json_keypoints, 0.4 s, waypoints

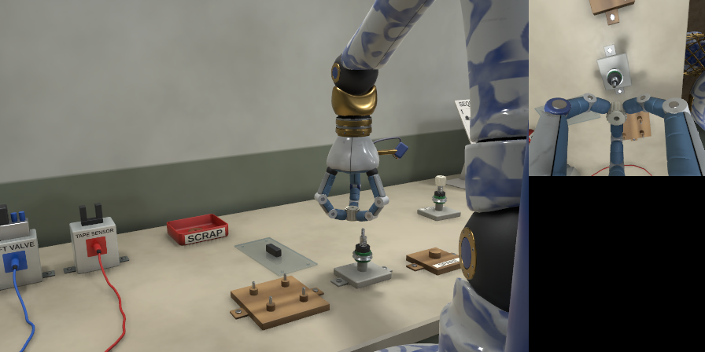R 444 -100 116, 0 0 -100, -74 68 0, 20, tips 0 -18 132, 16 9 132, -16 9 131. Base. Camera -187 387 379, 87 -44 -23, -45 -89 -3
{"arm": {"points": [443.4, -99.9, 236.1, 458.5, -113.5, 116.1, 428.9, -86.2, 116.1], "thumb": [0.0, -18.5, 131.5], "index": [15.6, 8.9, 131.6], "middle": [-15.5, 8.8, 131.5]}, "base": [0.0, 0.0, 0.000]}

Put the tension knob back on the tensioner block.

{"arm": {"points": [441.0, -124.4, 221.8, 451.0, -132.8, 101.9, 431.6, -115.8, 101.8], "thumb": [0.0, -13.0, 128.6], "index": [7.7, 4.8, 127.2], "middle": [-7.9, 4.7, 127.3]}, "base": [0.1, 0.2, 0.000]}
